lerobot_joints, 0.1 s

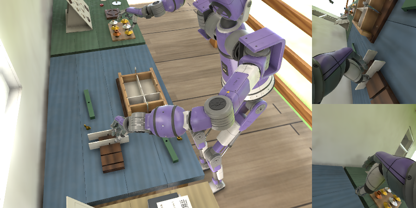R joints 96 117 -85 133 15 -53 104, 394 -531 223, 52 -22 -83, 54 -66 52, 67, tips 15 6 124, 23 88 125, 6 88 125, -10 40 66. L joints 102 37 -98 71 122 -34 -97, 640 113 43, 54 -6 -84, 12 99 1, 15, tips 15 -32 125, 24 -62 125, 6 -62 126, -10 -40 66. Torso joints 455. Base. Camera 749 875 946, -26 -68 -69, -93 37 0
{"right_j1.pos": 96.3, "right_j2.pos": 116.6, "right_j3.pos": -84.6, "right_j4.pos": 133.2, "right_j5.pos": 15.2, "right_j6.pos": -53.0, "right_j7.pos": 103.9, "right_grip.pos": 70, "right_thumb_x.pos": 14.9, "right_thumb_y.pos": 5.6, "right_thumb_z.pos": 124.1, "right_index_x.pos": 23.4, "right_index_y.pos": 87.8, "right_index_z.pos": 125.4, "right_middle_x.pos": 6.0, "right_middle_y.pos": 87.6, "right_middle_z.pos": 125.1, "right_ring_x.pos": -9.8, "right_ring_y.pos": 39.6, "right_ring_z.pos": 65.6, "left_j1.pos": 102.4, "left_j2.pos": 37.4, "left_j3.pos": -98.1, "left_j4.pos": 70.9, "left_j5.pos": 122.1, "left_j6.pos": -34.3, "left_j7.pos": -96.6, "left_grip.pos": 15, "left_thumb_x.pos": 15.0, "left_thumb_y.pos": -32.5, "left_thumb_z.pos": 124.8, "left_index_x.pos": 24.1, "left_index_y.pos": -62.3, "left_index_z.pos": 125.5, "left_middle_x.pos": 6.0, "left_middle_y.pos": -62.3, "left_middle_z.pos": 125.5, "left_ring_x.pos": -10.2, "left_ring_y.pos": -39.8, "left_ring_z.pos": 65.6, "t1.pos": 455.2, "forward.pos": 0.0, "left.pos": 0.0, "turn_left.pos": 0.0}

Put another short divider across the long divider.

{"right_j1.pos": 96.3, "right_j2.pos": 116.6, "right_j3.pos": -84.6, "right_j4.pos": 133.2, "right_j5.pos": 15.2, "right_j6.pos": -53.0, "right_j7.pos": 103.9, "right_grip.pos": 70, "right_thumb_x.pos": 14.6, "right_thumb_y.pos": 5.7, "right_thumb_z.pos": 124.0, "right_index_x.pos": 23.4, "right_index_y.pos": 87.6, "right_index_z.pos": 125.4, "right_middle_x.pos": 5.9, "right_middle_y.pos": 87.5, "right_middle_z.pos": 125.1, "right_ring_x.pos": -9.8, "right_ring_y.pos": 39.6, "right_ring_z.pos": 65.6, "left_j1.pos": 99.9, "left_j2.pos": 35.8, "left_j3.pos": -96.6, "left_j4.pos": 67.8, "left_j5.pos": 122.5, "left_j6.pos": -34.4, "left_j7.pos": -99.2, "left_grip.pos": 6, "left_thumb_x.pos": 15.0, "left_thumb_y.pos": -38.0, "left_thumb_z.pos": 124.8, "left_index_x.pos": 24.1, "left_index_y.pos": -56.7, "left_index_z.pos": 125.5, "left_middle_x.pos": 6.0, "left_middle_y.pos": -57.3, "left_middle_z.pos": 125.5, "left_ring_x.pos": -10.2, "left_ring_y.pos": -39.8, "left_ring_z.pos": 65.4, "t1.pos": 455.2, "forward.pos": 0.1, "left.pos": 0.1, "turn_left.pos": 0.0}
